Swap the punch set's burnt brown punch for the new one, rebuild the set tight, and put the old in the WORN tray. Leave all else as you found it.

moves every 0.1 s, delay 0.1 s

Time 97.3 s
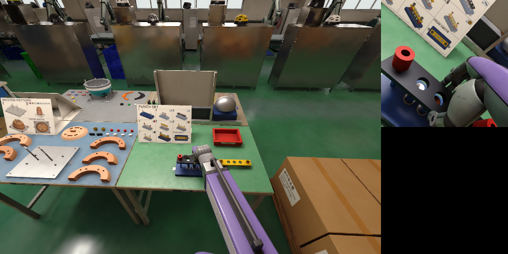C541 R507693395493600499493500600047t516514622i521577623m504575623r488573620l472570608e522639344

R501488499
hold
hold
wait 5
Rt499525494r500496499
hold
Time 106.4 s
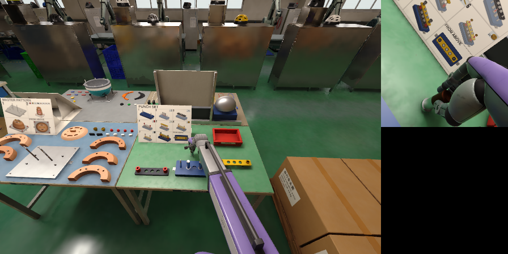C541 R503706424500600500468500595014t515533621i521561622m504562623r487557620l472559607e520650375

Rt500499500i500501500m500501500
R501500499r500501500l500501500
Ri500501500m500501500r500502500l500502500
Rt500500499i500501500m500501500
Rt500497499i500504500m500504500r500504500l500504500
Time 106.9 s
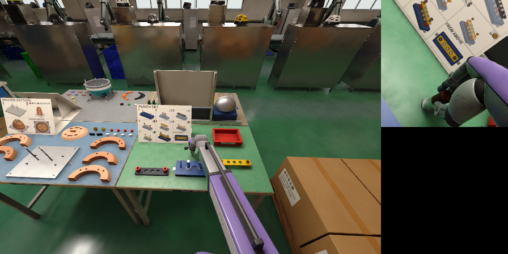C541 R503706425500600500468500595017t515531622i521563623m504564623r487559620l472560607e520651375

Rt500493500i500509500m500507500r500510500l500510501
Rt500489501i500510500m500509500r500510499l500511500
Rt500493501m500506500r500511500l501508500
Rr500507500l500506500
R500494499t500501500
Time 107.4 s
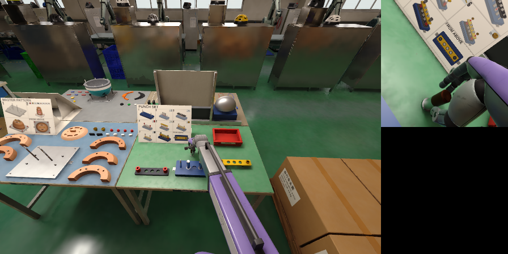C541 R503707424500600500468500595037t515521622i522573623m504573623r487571620l473572608e520651375

R500489499t500501500i499500500
R502481499l500501500
R505476500500501500500
R516476501
R530480503500502500500
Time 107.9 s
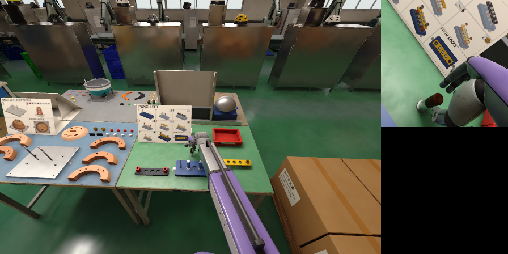C541 R504700425500600500468500595036t515522622i521573623m504573623r487574620l472575608e521646375

R543487505500502500500
R549492506500503501500
R545496506
R536497504500502500500
R522498502
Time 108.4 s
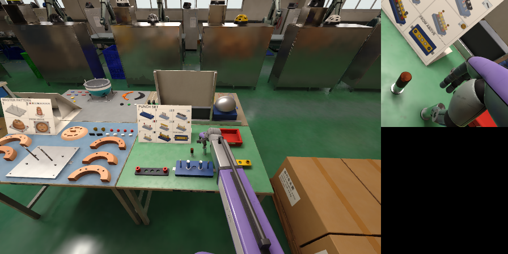C541 R523695427499600500471500596036t515522622i521573623m504573623r487574620l472575608e535641377

hold
R503499500
hold
hold
R500509499
R499519500
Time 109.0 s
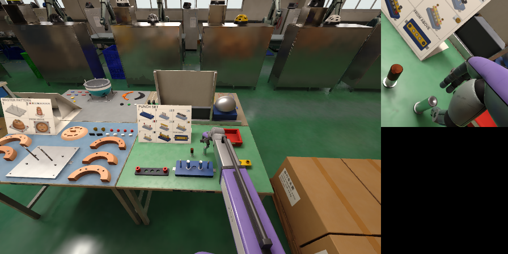C541 R527696428500600500472500596036t515522622i521573623m504573623r487574620l472575608e540642378

R499524500
R500522500t500502500i500498500m500497500r500497500l500499500
R501516499t500505500i500495500m500494500r500494500l500495500
R501511499t500508500i500492500m500491500r500491500l500492500
R501505499t500510500i500490500m500490500r500490500l500490500
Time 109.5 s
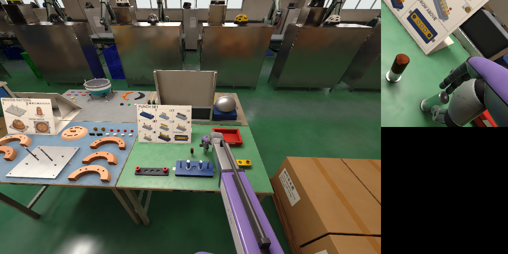C541 R526706428500600500472500596027t515526622i521569623m504568623r487568620l472570608e539650378

Rt500510500m500494499r500494500l500494500
Rt500499500i501495499m500494499r500494500l500495500
Rt500500499i500499500m500498499l500495500
R501499499t501509496i500496499m501497499r500495500l500495500
Rt502520493i499493499m501496499
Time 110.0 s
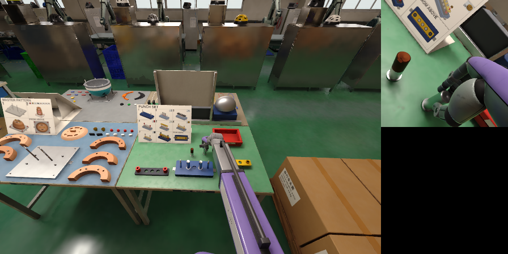C541 R526706428500600500472500596018t515529622i521562623m504561623r487559620l472561608e539651378

Rt502521493i500491498
R501496499i500490497m500494497
R501491499i499488497m500491497l500499500
R499483496t501514495i499490498m500492497
R496475491
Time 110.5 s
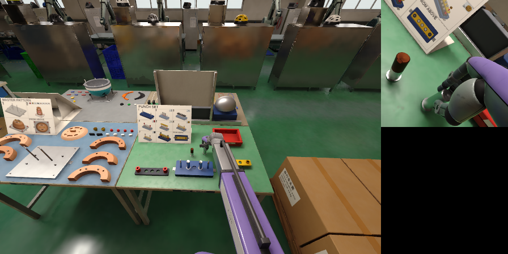C541 R526704428500600500472500596014t515533622i521563623m503562623r487557620l472559608e539649378

R491466483t501515494
R486460475t502518493i499489497
R482456468t502520492i499488497m501492497
R480457464t502521492
R480459462
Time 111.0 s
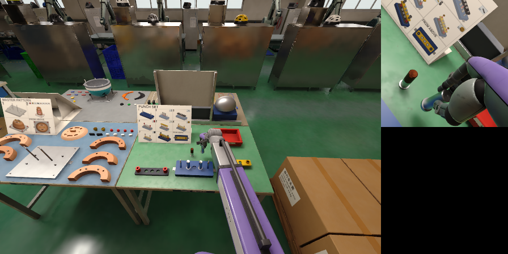C541 R519687416500600500472500596014t515533622i521562623m504562623r487557620l472558608e534634366

R479461461t502521491
R479469462
R480482464
R483501469
R486519475
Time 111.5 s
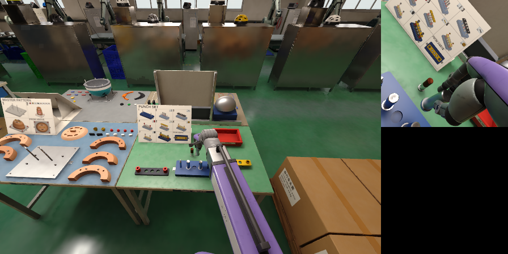C541 R510675401500600500472500596014t515533622i521562623m504562623r487557620l472558608e527624352

R490534481500498500500
R494544488500496500500
R498543493500494500500
R500536497500492501500
R501523499500492501500
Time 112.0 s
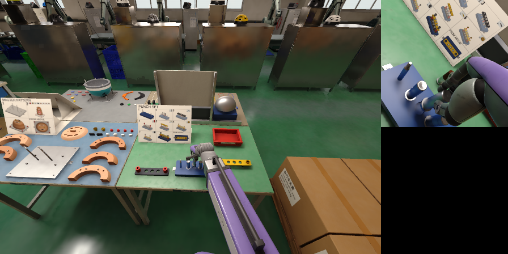C541 R506693394500600500467500594014t515533622i521562623m504562623r487557620l472558608e524637345

R502514499
R501507499
hold
hold
hold
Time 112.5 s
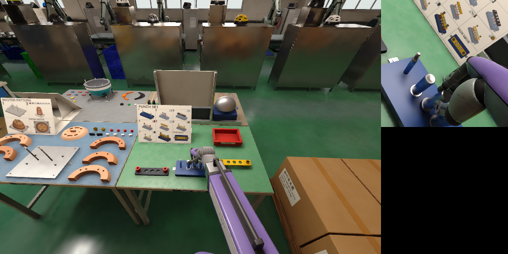C541 R506699394500600500461500592014t515533622i521562623m504562623r487557620l472558608e526643346

R501499499m501491496
R501500500
R501501500
R501501500
R501502499
R501503499
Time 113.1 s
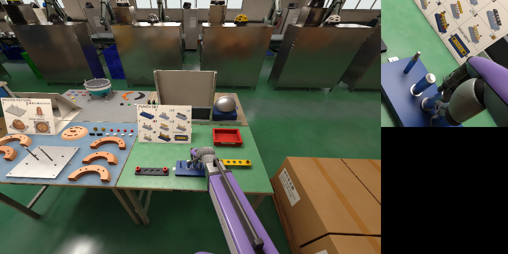C541 R507700394500600500462500592014t515533622i521561623m504562623r487557620l472558608e526644346

R501504499
R501504499
hold
R501500499
hold
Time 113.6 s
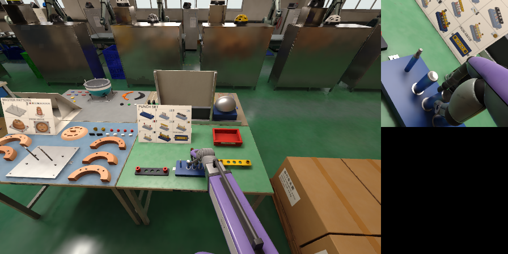C541 R507702394500600500462500592014t515533622i521561623m504562623r487557620l472558608e526646346

hold
R501500500t501511496i500494498m500495498
Rt500501500i500501500m500501500
Rt500499500r500501500l500501500
hold
Rt500499500i499500500m500501500r500502500l500502500
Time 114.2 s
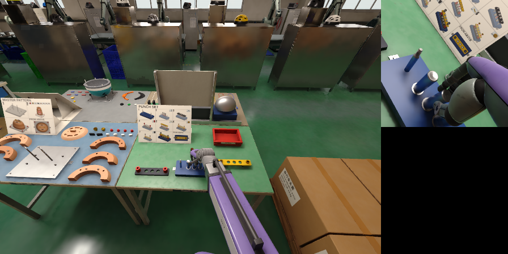C541 R507702395500600500462500592017t515531622i521563623m504563623r487557620l472559608e526646346

Ri500501501r500502500l500502500
Rt500496499i500505500m500506499r500506500l500506500
R501499499t500492499i500509500m500508499r500510500l501510500
Rt500491500i500506500r500511500l500512500
Rt500496500m500503500r500508500
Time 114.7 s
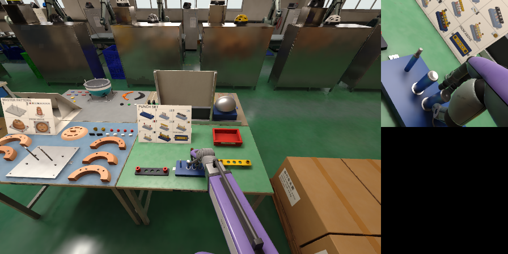C541 R507702394500600500462500592032t515524621i521571624m504571623r487567620l473569608e526646346

hold
Rt500502500
R501496499t500499501i500502500m500502500r500503500l500502500
R501490499
R499483499t500497500i500503500m500503500r500504500l500503500
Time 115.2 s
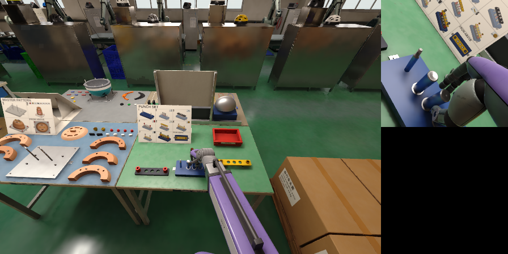C541 R507701394500600500462500592035t515523622i521572623m504572623r487573620l472574608e526646346

R497479499t500494500i500506500m500506500r500506500l500506499
R488481499500501500500t500491500i500509500m500509500r500508500l500509498
R475488498500502500500t500490500i500511500m500510500r500510500l500510498
R460496498500504501500t500489500i500511500m500511500r500511500l500510497
R449502497500506502500
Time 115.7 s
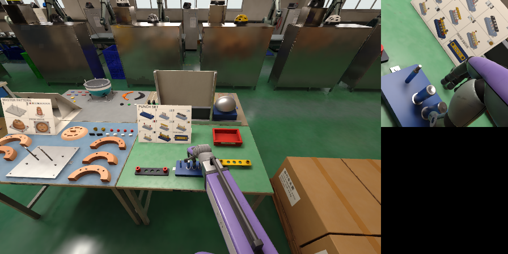C541 R500694394500600500463500593056t515512622i521584623m504583623r487583620l472585606e522640346

R443505496499508502500
R441507496499509502500
R442508496500509502500
R442509496500509502500
R442510496500509502500
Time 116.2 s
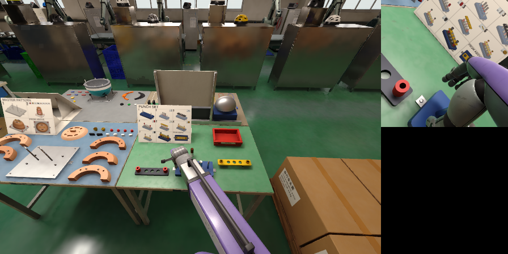C541 R473698393497600499476500597068t515506622i521589623m504589623r487589620l472590604e499642345

R442510496500509503500
R443511495500509503500
R445511496500508502500
R452509497500506502500
R463507497
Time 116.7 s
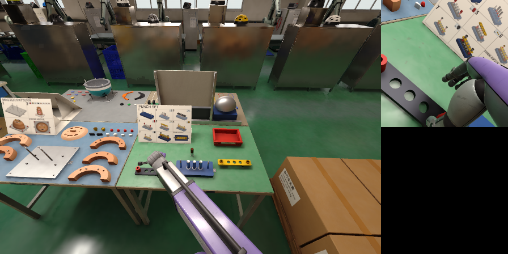C541 R445703391494600499491500600068t515506622i521589623m504589623r487589620l472590604e472647344

R477504498
R490501499
hold
hold
R501507499
R500516499
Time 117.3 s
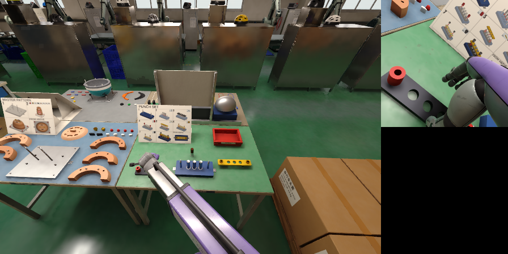C541 R437705391493600499492500600068t515506622i521589623m504589623r487589620l472590604e463650344

R500525499500499500500
R500529499
R501525499
R501520499t500502500i500499500m500498500l500499500
R501512499t500506500i500495500m500495500r500497500l500496501
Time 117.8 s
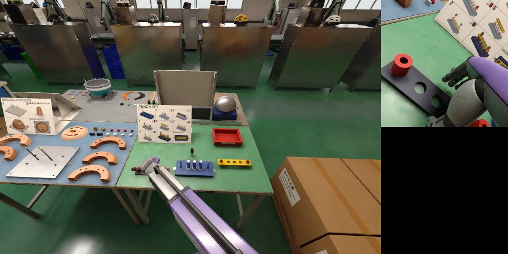C541 R437716390493600499491500600068t515506622i521589623m504589623r487589620l472590604e462659345

R501508500t500509500i500492500m500491500r500493500l500493502
R501503500t500511500i500490500m500490500r500490500
Ri500489500m500488500r500490499l500495502
Rt500495500i500495500m500495500r500491499l500494502
Ri500501500m500495500r500495500l501493501
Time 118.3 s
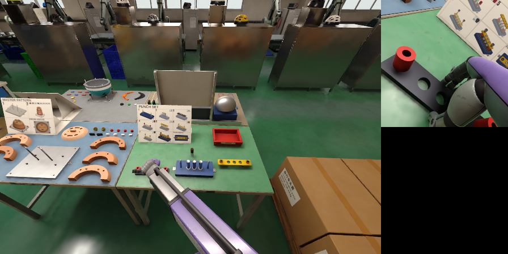C541 R437719391493600500491500600049t515514623i521579623m504578623r487578619l472582606e462662345

Rt500502499i500498500m500499500r500496500l501494501
Rt501513498i500493499m500497499
Rt501523496i500488499m500494499
Rt501522496i499487499m500493499r501496499
Rt501524494i499484498m500490498l500498500
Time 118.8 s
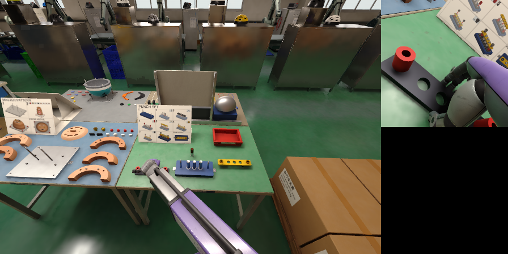C541 R437719391493600500491500600048t515515622i521578623m504577622r487575619l473575608e462662345

R501498499m500489498l500496500
R501494499
R501487499i500484498m501490498
R501477500
R504467500
R507458500
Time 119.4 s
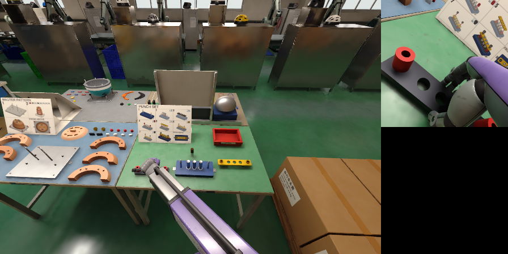C541 R437716390493600499491500600047t516514622i521577623m504575623r488574619l473571608e463659344

R514452500
R521451501
R531455502
R540462502
R548470502
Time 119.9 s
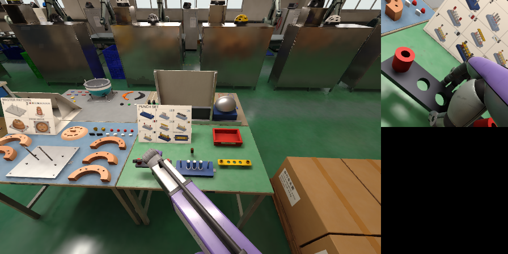C541 R444695391493600499491500600047t516514622i521577623m504575623r488574619l473571608e470641344

R554477502
R557485503500501500500
R558491503
R559495503
R561498503
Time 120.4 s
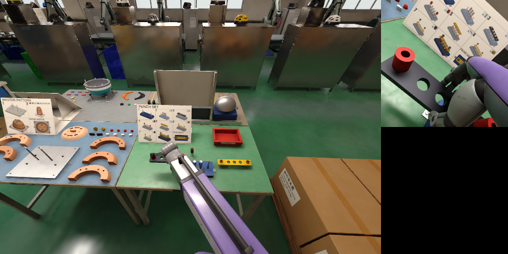C541 R469686392492600499492500600047t516514622i521577623m504575623r488574619l473571608e491633343

R560499503
R558500503
R552501503
R546502503
R535503501500501499500
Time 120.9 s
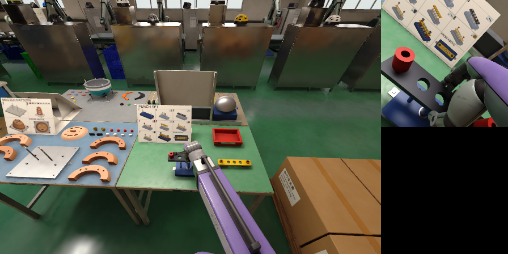C541 R496686394492600499492500600047t516514622i521577623m504575623r488574619l473571608e514634343

R525505500
R515506500
R507507500
R502505500
hold
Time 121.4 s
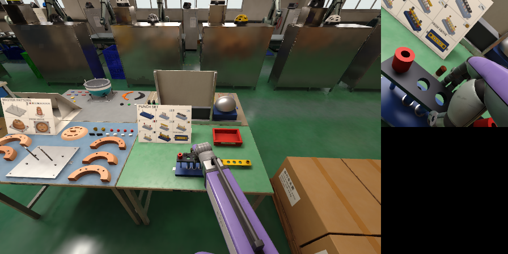C541 R507690395493600499493500600047t516514622i521577623m504575623r488574619l473571608e523636343

Rt501525494m500491498r499497500
hold
hold
R501499499
R500500499
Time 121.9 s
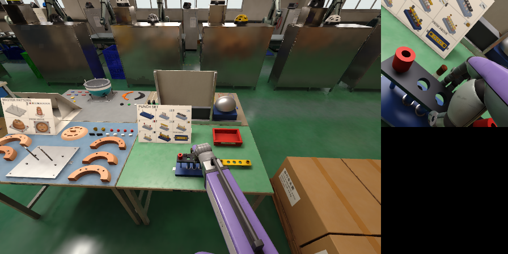C541 R507691395493600499493500600047t516514622i521577623m504575623r487574619l473571608e522637344

R500502499
R500503499
R501503499
R501503499
R501503499
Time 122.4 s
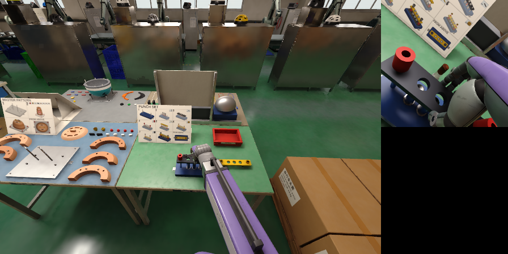C541 R507693395493600499493500600047t516514622i521577623m504575623r487574619l473571608e522639344

R501504499
R501504500
R501503500
R501503499
R501503498
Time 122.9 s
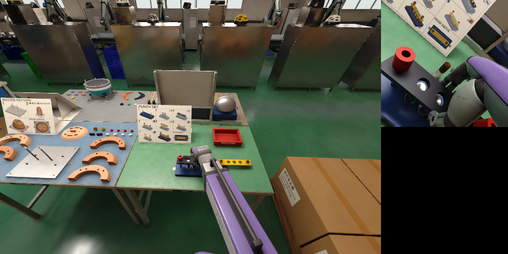C541 R507695395493600499493500600047t516514622i521577623m504575623r487574619l473571608e522641344

R501503499
hold
hold
hold
R501503499
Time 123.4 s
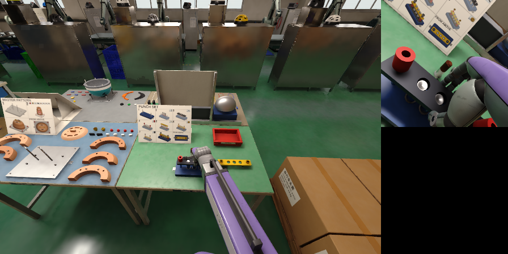C541 R507697395493600499493500600047t516514622i521577623m504575623r487574619l473571608e522642344

R501508499
R501514499
R501516499t500525494i500485498r501496500
R500518499
R500518499
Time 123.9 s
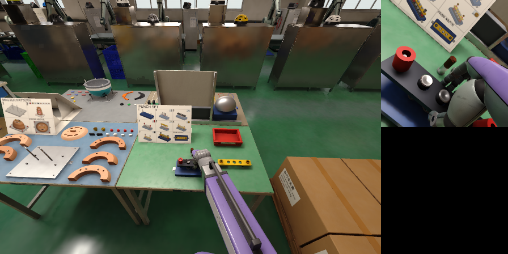C541 R507703395493600499493500600047t516514622i521577623m504575623r487574620l473571608e522646344

R501517499
R501516499r500495499
R501513499
R501510499t500519496i500489499m500493499r500496499
R501505499t500507499i500496500m500498500r500499500
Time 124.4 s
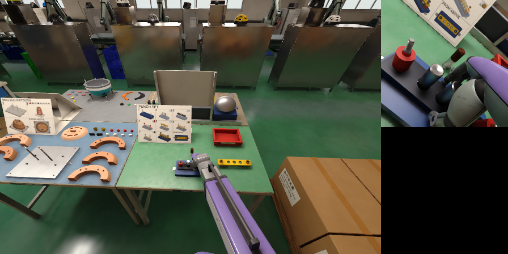C541 R507712395493600499493500600047t516514622i521577623m504575623r487573620l473571608e522654344

R501502499t500499500i500501500m500501500r500501500
Rl500501500
Rt500499500i500501500m500501500r500501500l500502500
Rt500499500m500501500r500501500
Rt500497500i500503500m500504500r500503500l500504500
Rt500494500i500506500m500509500r500508500l500507499
Rt499493500i500509500m500514500r500513500l500513498
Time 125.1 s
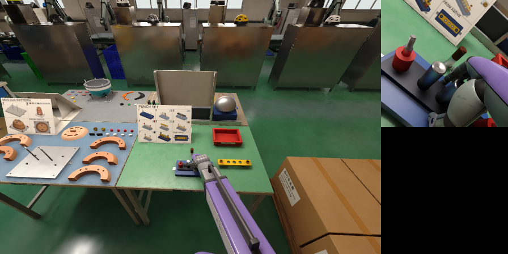C541 R507713395493600500493500600052t516511623i521580623m504577623r487576620l473574608e522655345

Rt499494499i500508499m500515499r501512499
Rm500512499l500510497
Rm500505499r500502500l499506498
Rm500497501
R501495499t500501500m500495501
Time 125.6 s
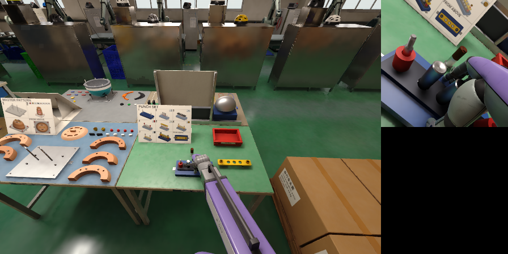C541 R507713395493600499493500600073t515504622i522589623m504594622r488590619l472590604e522655345

R501488499
R503475499t500502500m500498500
R505463500
R515457502
R527457503t500499500m500499500r500501500l500499500
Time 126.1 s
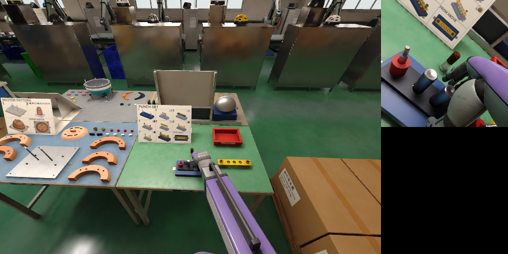C541 R508703395493600499493500600069t515506622i522589623m504590623r487589620l472590604e524645344

R541466505t500502500i499496500m500496500r500497500l500496501
R552477506500500499500t500504500r500496500l500497501
R559489508l500501500
R561498508i500498500l501500500
R560504508500500499500t500498500i500499500r500501500l500502500
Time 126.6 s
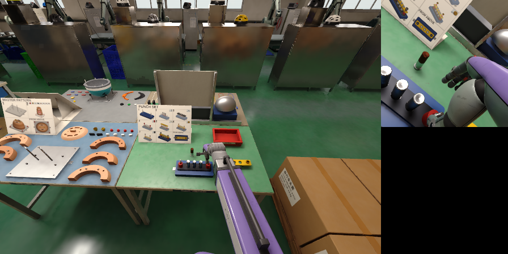C541 R530691398494600499493500600061t515509622i521585623m504586623r487586620l472589604e543637347

R560508507t500501500r500500499l500499500
R560510507t500501500l500498501
R560511507501501498500r500499500
R558511507
R557512507
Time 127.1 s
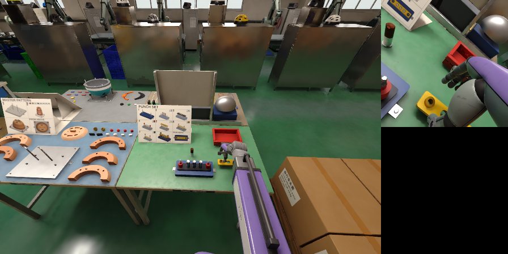C541 R555695402495600499493500600060t515510622i521585623m504586623r487586619l472587605e560641350

R547513505500500499500
R535513504
R520509502
hold
hold
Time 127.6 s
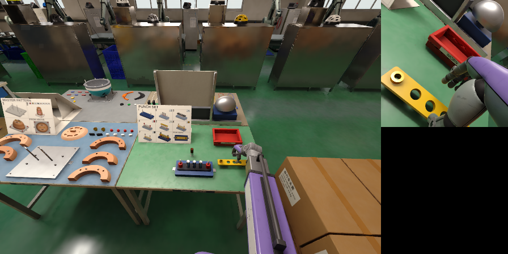C541 R575701404496600500493500600060t515510622i521585623m504586623r487585620l472586605e576646353

hold
hold
R500510499500499500500
R500521498500498500500
R500528498
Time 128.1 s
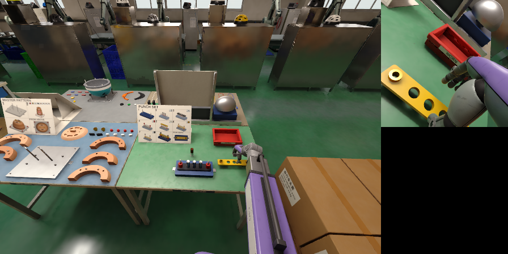C541 R575702404496600500493500600060t515510622i521585623m504586623r487585620l472586605e577647353

R500525499i500497500m500498500r500499500l500499500
R500520499t500504500i500493500m500495500r500495500l500495501
R501512500t500507500i500490500m500492500r500492500l500492502
R500506499t500510500i500489500m500490500r500490500
Rt500509500i500495500m500489500r500490500l500494501
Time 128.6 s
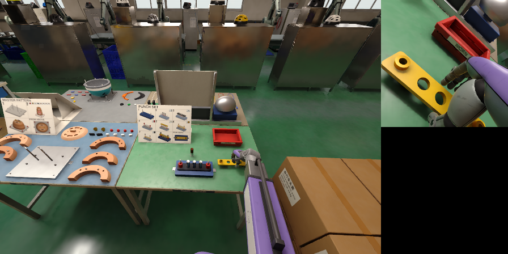C541 R575713404496600500491500600051t515514622i521578623m504581623r487581620l472582606e577656354

R500499499i500501500m500495500r500495500
Rt500495500i500499500m500501500r500495500l500495501
Rt501504498i500493499m500499499r500496500l500495500
Rt501514496i500487498m500495498r500497500
Rt502522495i500486498m500493498r500496499
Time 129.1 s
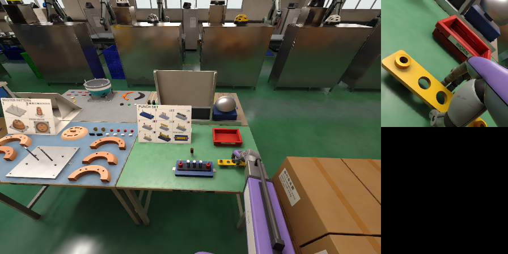C541 R575714404496600500491500600043t515517622i521575623m504574623r487571620l472573608e577656354

Rr501495499l500499500
Rt501523495i500485498m500493499l500497500
R500497499t501523494i500484497
R500492499l500497500
R500484499
R499475499
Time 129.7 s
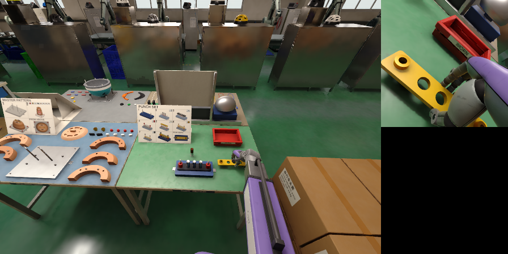C541 R575712404496600500491500600039t515518622i521572623m504571623r488569620l472568607e577654353

R495467499
R489459498
R480457496
R471460495
R459467494
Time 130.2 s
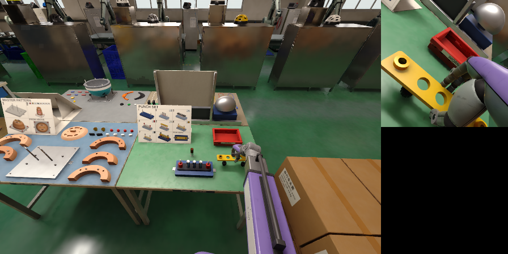C541 R571698404496600500491500600039t515518622i521572623m504571623r488569620l472567607e573643352

R450474493
R443481491
R441488491500501500500
R439493491
R440497491
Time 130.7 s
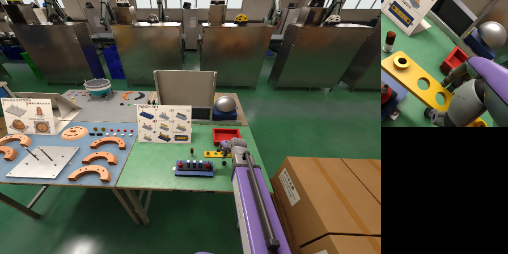C541 R547687400497600500492500600039t515518622i521572623m504571623r488569620l472567607e554634348

R440498491
R441500491
R445501492
R452502492500500501500
R463503494
